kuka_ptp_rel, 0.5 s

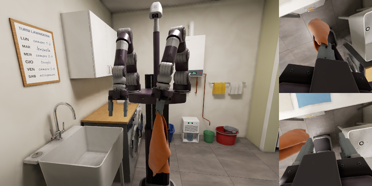R joints 0 18 9 123 -1 13 1, 436 -187 1255, 29 0 -96, 0 -100 0, 69. L joints -22 14 21 107 14 30 -19, 401 22 1256, 9 -16 -98, -50 -86 10, 3. Torso joints 984. Base. Camera 1022 29 1484, -97 -16 -19, -16 99 -3

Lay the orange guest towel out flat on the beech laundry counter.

R: PTP_REL {A1 -0.06, A2 -0.58, A3 0.09, A4 0.65, A5 -0.12, A6 -0.28, A7 0.16}
L: PTP_REL {A1 -0.15, A2 -0.61, A3 0.12, A4 0.65, A5 0.01, A6 -0.31, A7 0.10}
L: GRIP(0.0)
SET_base({forward -22.0, left 2.6, turn_left 0.01})
